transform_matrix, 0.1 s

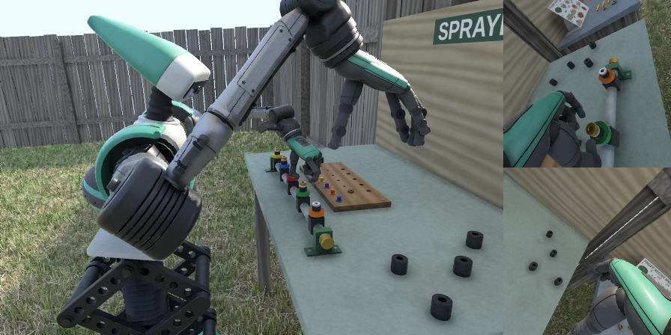R 452 -398 356, 1 0 -100, 100 0 1, 96, tips 15 -12 123, 21 106 124, 4 106 125, -13 107 122, -28 104 102. L 466 59 118, 0 -3 -100, -55 83 -2, 24, tips 17 -20 107, 17 -74 108, 6 -44 74, -10 -40 66, -22 -39 59. Base. Camera 217 -891 485, 9 95 -31, 99 -11 -5
right matrix: -0.001 1.000 0.006 0.452 1.000 0.001 -0.003 -0.398 -0.003 0.006 -1.000 0.356; gripper: 0.096; thumb: 0.015 -0.012 0.123; index: 0.021 0.106 0.124; middle: 0.004 0.106 0.125; ring: -0.013 0.107 0.122; little: -0.028 0.104 0.102
left matrix: -0.835 -0.551 0.004 0.466 -0.551 0.834 -0.026 0.059 0.011 -0.024 -1.000 0.118; gripper: 0.024; thumb: 0.017 -0.020 0.107; index: 0.017 -0.074 0.108; middle: 0.006 -0.044 0.074; ring: -0.010 -0.040 0.066; little: -0.022 -0.039 0.059
base: 0.000 0.000 0.000

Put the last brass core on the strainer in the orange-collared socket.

left matrix: -0.830 -0.558 0.004 0.484 -0.558 0.829 -0.026 0.071 0.012 -0.024 -1.000 0.131; thumb: 0.017 -0.021 0.107; little: -0.021 -0.039 0.058
